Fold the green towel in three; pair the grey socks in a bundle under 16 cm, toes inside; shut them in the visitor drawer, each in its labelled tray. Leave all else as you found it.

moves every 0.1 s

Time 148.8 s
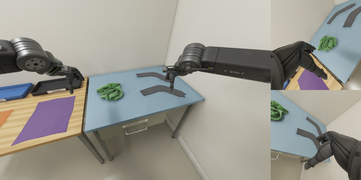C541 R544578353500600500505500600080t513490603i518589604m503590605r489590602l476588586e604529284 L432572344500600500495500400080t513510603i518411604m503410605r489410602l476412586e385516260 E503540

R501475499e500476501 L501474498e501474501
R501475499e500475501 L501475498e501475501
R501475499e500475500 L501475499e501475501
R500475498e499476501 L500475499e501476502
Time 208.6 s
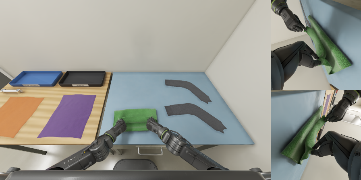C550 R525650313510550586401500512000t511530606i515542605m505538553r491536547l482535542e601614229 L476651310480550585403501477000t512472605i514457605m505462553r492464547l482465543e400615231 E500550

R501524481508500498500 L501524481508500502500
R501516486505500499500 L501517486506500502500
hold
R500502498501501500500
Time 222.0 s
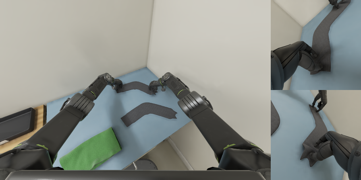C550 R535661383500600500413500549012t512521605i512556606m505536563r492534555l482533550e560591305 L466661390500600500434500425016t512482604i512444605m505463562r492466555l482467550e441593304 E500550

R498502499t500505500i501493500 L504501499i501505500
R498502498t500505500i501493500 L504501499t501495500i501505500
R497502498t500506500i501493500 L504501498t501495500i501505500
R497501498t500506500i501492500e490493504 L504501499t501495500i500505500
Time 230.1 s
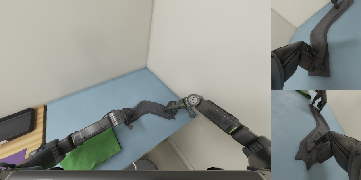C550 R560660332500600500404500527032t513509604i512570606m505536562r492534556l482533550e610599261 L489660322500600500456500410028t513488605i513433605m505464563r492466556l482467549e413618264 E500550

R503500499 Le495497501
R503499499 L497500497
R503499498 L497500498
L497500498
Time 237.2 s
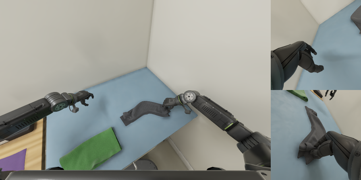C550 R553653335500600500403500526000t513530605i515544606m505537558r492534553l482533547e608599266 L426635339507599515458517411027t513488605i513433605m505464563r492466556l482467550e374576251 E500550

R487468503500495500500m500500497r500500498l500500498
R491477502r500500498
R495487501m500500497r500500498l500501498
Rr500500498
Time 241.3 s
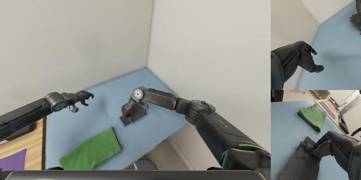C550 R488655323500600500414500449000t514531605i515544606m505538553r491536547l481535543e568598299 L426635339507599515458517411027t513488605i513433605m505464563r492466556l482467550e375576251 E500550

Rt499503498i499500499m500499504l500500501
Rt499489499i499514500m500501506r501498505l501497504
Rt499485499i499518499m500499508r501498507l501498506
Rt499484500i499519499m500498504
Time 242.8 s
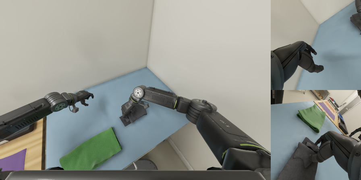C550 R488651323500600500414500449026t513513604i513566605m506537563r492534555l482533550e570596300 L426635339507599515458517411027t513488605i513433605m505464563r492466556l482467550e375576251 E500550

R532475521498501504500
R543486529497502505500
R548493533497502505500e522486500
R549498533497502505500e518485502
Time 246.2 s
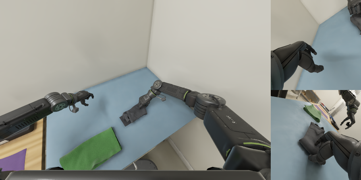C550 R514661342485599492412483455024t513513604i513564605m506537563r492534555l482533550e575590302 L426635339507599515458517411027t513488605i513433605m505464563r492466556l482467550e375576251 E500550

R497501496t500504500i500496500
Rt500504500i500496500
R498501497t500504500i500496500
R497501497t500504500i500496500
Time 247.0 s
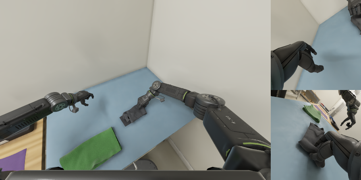C550 R511661341485598492412483455013t513520604i513554605m506537563r492534555l482533550e574590302 L426635339507599515458517411027t513488605i513433605m505464563r492466556l482467550e375576251 E500550

R498501497t500504500i500496500
R498501497t500505500i500496500
Rt500505500i501496500
Rt500505500i501496500
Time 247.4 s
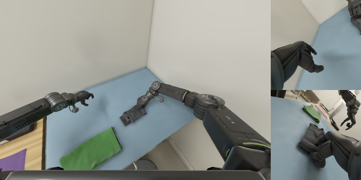C550 R510661340484598492412482455008t513523605i513551605m506537563r492534555l482533550e574591302 L426635339507599515458517411027t513488605i513433605m505464563r492466556l482467550e375576251 E500550

Rt500506500i500495500
Rt500506500i500495500
Rt500507500
Rt500509499i500499499
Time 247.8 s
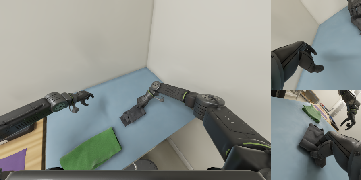C550 R510660340484598492412482455005t512525606i513549606m506537563r492534555l482533550e574591302 L426635339507599515458517411027t513488605i513433605m505464563r492466556l482467550e375576251 E500550

R500500498t501509498i501492498
R498493496501500498500t502515495i503485495m500500498r500500498l500500499
R495483493502500497500t503520492i504478492m500500497l500500498
R493474492503500496500t503521492i504478491r500500497l501500498
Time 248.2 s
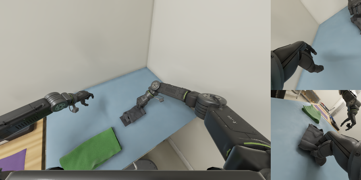C550 R509658339486599493412484455001t512528605i514546606m506537561r492534554l482533549e576589302 L426635339507599515458517411027t513488605i513433605m505464563r492466556l482467550e375576251 E500550

R492470491503500495500m500500497l501500498
R492471491502500496500m500500497r500500498l501500498e509479506
R493475492501500497500t503521492r500500498
R497484494m500500497r500500498l500500498
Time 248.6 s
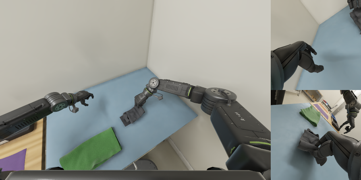C550 R506648337491600496411491455000t511528605i514545606m506537558r492534551l483533547e580582304 L426635339507599515458517411027t513488605i513433605m505464563r492466556l482467550e375576251 E500550

R499492497500500499500r500500498l500500498
Rm500500497r500500498
Rr500500498l500500498
Rm500500498
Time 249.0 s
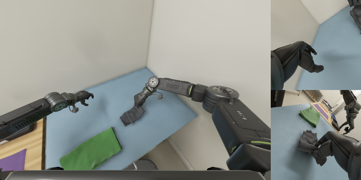C550 R506647336492600496411492455000t511528605i514545606m506537554r492534548l482533544e581581304 L426635339507599515458517411027t513488605i513433605m505464563r492466556l482467550e375576251 E500550

Rm500501498r499501499l500501499
hold
hold
R490493492502500496500r500501499l500501499
R479487484504500493500
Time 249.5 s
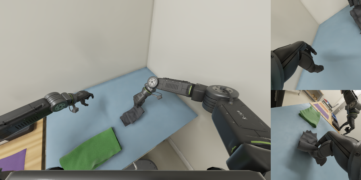C550 R505646335494600497411493455001t511528605i514545606m506538553r491535548l482534543e580580304 L426635339507599515458517411027t513488605i513433605m505464563r492466556l482467550e375576251 E500550

R469484477506500490500r500501499
R466487474506500489500r500501499
R465495474506500489500
R468503476505500490500e468488512
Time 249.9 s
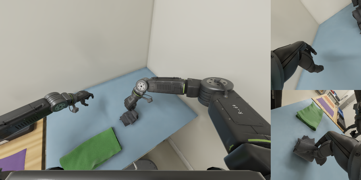C550 R494642328507600504411508455001t511528605i514545606m506538553r492536547l482535543e574574309 L426635339507599515458517411027t513488605i513433605m505464563r492466556l482467550e375576251 E500550

R471510478504500492500e466493510
R474514480504500493500
R476516481504500494500
R478517482504500494500
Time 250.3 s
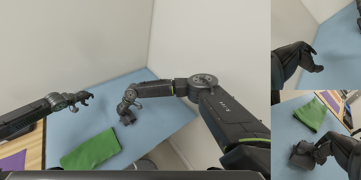C550 R483648320518598509413520456001t511528605i514545606m506538553r492536547l482535543e563573311 L426635339507599515458517411027t513488605i513433605m505464563r492466556l482467550e375576251 E500550

R479516483503500495500
R481515485503500495500
R487510490
hold
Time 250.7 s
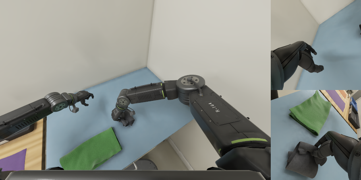C550 R477653316523597512414526456001t511528605i514545606m506538553r492536547l482535543e553574312 L426635339507599515458517411027t513488605i513433605m505464563r492466556l482467550e375576251 E500550

hold
hold
hold
Rt503513495i502490495m500500502r500499501l500500501
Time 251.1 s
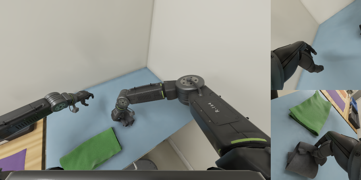C550 R477653316523597512414526456001t511528605i514545606m506538553r492536547l482535543e553575312 L426635339507599515458517411027t513488605i513433605m505464563r492466556l482467550e375576251 E500550

Rt502498499i500508500m500500505r500499503l500499503
Rt501487500i499520500m500498506r500498507l501498506
Rt501485500i499521500m500499507r500499505l500499504
Rt501485500i499517499
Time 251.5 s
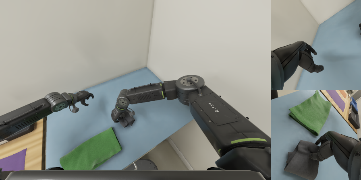C550 R477653316523597512414526456021t512516605i513564606m506536560r492534553l482533548e553575312 L426635339507599515458517411027t513488605i513433605m505464563r492466556l482467550e375576251 E500550

Rt500494499i499506499m500500503r500500502l500500501
Ri500500499l500500501
Rt500501500i500498500r500500502
Rr500500502l500500501
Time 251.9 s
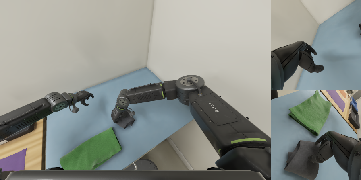C550 R477653316523597512414526456026t513512604i513566605m506536562r492534554l482534548e553575312 L426635339507599515458517411027t513488605i513433605m505464563r492466556l482467550e375576251 E500550

hold
Rl501499502
hold
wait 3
R502484499
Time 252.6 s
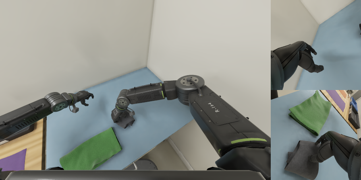C550 R477652316523597512414526456026t513513605i513566605m506536562r492534556l482533550e553575312 L426635339507599515458517411027t513488605i513433605m505464563r492466556l482467550e375576251 E500550

R504469499500501500500
R514462502500507502500e524477504
R526466505499513505500e536477502
R535476507499518507500
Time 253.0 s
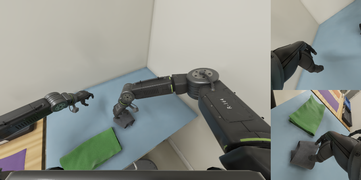C550 R483640317521597510409523465026t513513605i513566605m506536562r492534556l482533550e561567313 L426635339508599515458517411027t513488605i513433605m505464563r492466556l482467550e375576251 E500550

R539486508499519507500
R539492508499520507500 L501499499
R539494508499520507500
R539494508499520507500
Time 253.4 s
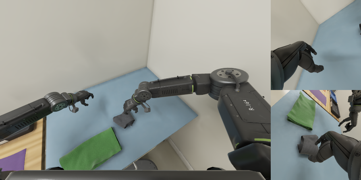C550 R494637320514599505402515486026t513513605i513566605m506536562r492534556l482533550e578564309 L426635339507599515458517411027t513488605i513433605m505464563r492466556l482467550e375576251 E500550

R539494508499520507500
R539494508499521508500
R539494508499520508500e541498475
R537495507499519507500
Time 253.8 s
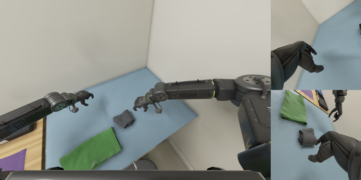C550 R509635323504600502401504514026t513513605i513566605m506536562r492534556l482533550e595565301 L426635339507599515458517411027t513488605i513433605m505464563r492466556l482467550e375576251 E500550

R533495506499517506500
R522497503499512504500
R511498501
hold
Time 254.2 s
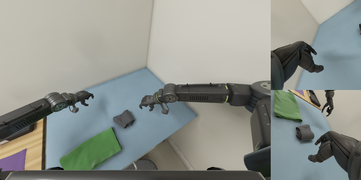C550 R516634325500600500404500527026t513513605i513566605m506536562r492534556l482533550e603564294 L426635339507599515458517411027t513488605i513433605m505464563r492466556l482467550e374576251 E500550

hold
hold
Rt500503500i500497500 L515505502
R502499499500501500500t500505500i500495500 L529510504
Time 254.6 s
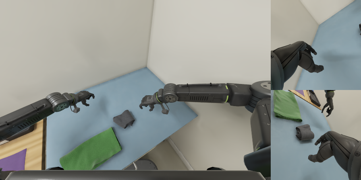C550 R516634325500600500404500527024t513514605i513564605m506536562r492534556l482533550e604564294 L429636340507599515458517411027t513488605i513433605m505464563r492466556l482467550e375577251 E500550

R508501498501506501500 L535512506e515531515
R515503498502513502500t500505500i500496500r500500499l500500499 L531511505e514526514
R520504496503518502500t500501500i500499500 L521506503
R522504495504520502500t500505499i501496499 L511503500
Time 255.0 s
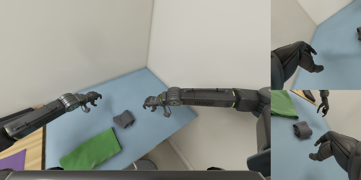C550 R521635324498600503409497542017t513518605i513560605m506536562r492534555l482533550e608566289 L438640342507599515458517411027t513488605i513433605m505464563r492466556l482467550e380587255 E500550

R523504495504521503500t500499500i500501500 L504500499501500500500
R523505496504521503500t500499500i500501500r500500501l500500501
R523505496504521503500
R523505496504521503500 L500499500
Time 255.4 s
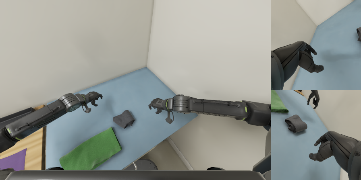C550 R528637323496600507421493561017t513518604i513561605m506536562r492534556l482533550e614571280 L439640342507598516458517411027t513488605i513433605m505464563r492466556l482467550e380587256 E500550

R523505496504521503500
R523505497504521503500
R522505496504521502500
R522505496504521502500
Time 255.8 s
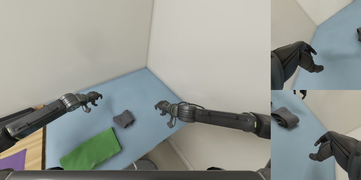C550 R537639323496599514443486581018t513518604i513561605m506536562r492534556l482533550e619575271 L439640342507598516458517411027t513488605i513433605m505464563r492466556l482467550e380587256 E500550

R522504496504521503500
R522504496504521503500
R522505496504521503500
R523505496504521502500e503502490
